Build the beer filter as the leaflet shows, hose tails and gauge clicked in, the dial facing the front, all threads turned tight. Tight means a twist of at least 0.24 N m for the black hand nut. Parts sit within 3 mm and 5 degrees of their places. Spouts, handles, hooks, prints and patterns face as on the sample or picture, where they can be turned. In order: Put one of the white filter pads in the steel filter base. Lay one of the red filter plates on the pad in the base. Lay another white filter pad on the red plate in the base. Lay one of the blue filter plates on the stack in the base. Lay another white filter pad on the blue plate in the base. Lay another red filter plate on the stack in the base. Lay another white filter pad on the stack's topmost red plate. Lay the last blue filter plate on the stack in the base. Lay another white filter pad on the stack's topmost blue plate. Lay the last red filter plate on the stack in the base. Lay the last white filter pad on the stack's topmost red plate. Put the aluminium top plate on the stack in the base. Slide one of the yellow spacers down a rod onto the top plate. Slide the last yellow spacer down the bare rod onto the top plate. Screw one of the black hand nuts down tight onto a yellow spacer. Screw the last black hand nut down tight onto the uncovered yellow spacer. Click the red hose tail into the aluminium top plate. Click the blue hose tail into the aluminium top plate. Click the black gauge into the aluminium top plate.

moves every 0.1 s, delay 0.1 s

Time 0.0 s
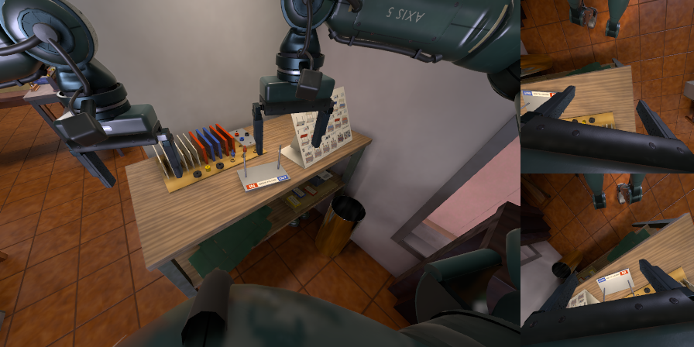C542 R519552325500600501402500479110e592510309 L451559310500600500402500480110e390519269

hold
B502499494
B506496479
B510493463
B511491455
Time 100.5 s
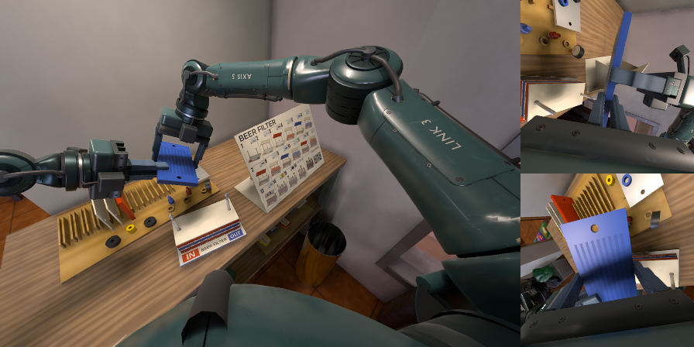C542 R448573340454586480579550536088e541521318 L449569329566548558546413520011e371545235

hold
hold
L500500500
L499499499
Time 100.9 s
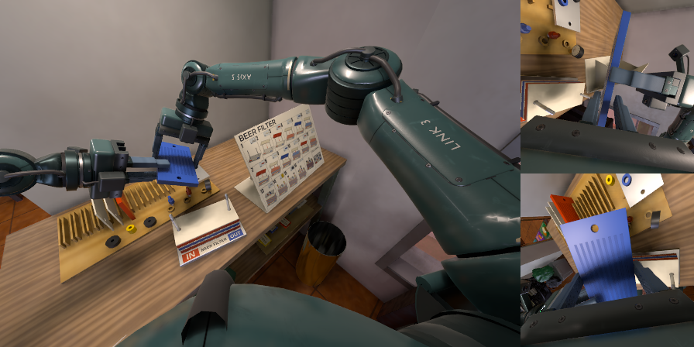C542 R448573340454587480579550536087e541521318 L450569329566548558546413520024e371545235

L495497496
L489495492499500501492
R501499498501497500500 L480496489498499503500
R502501497502494500500 L471498490496498507500
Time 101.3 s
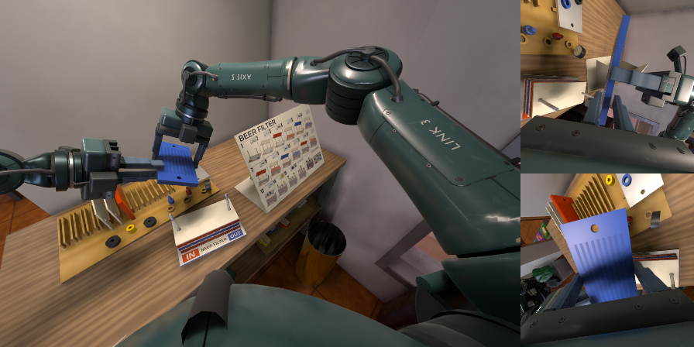C542 R448573340454587480579550536087e541521318 L447568327565549558546414521017e371544232

R505503495504489499500 L464508495493496511500
R507503494504485499500 L463516500491495514500
R507505492506483498500 L464521503489495515500
R507505492506481497500 L463521504489495515500
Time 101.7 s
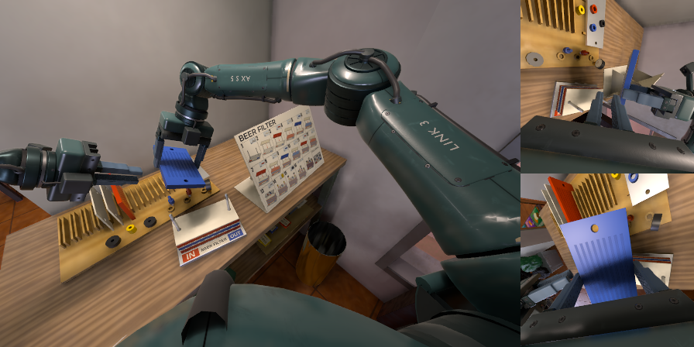C542 R450575338459588477572547552087e541521319 L432572325553565555558425532016e370543227

R507505491507481497500 L463521503489494516500e500496510
R507505491507481498500 L463521503490494516500e500496510
R507505491507481498500 L463520503490494516500e500497512
R507505492506481498500 L463520503489495516500e502499514
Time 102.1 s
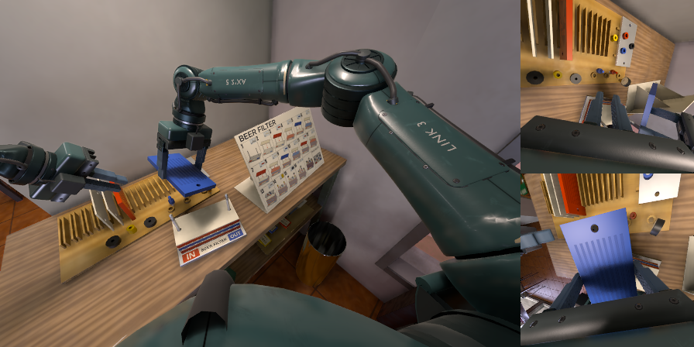C542 R453578334469592477556537574087e540522318 L417581327532582547570446547016e370542231

R506505492506482498500 L462519503489495516500e502499515
R507505492506481498500 L462520503489494516500e502499516
R507505492507482497500 L463519503490494516500e503499516
R507505493507482497500 L463518502490495516500e503499517
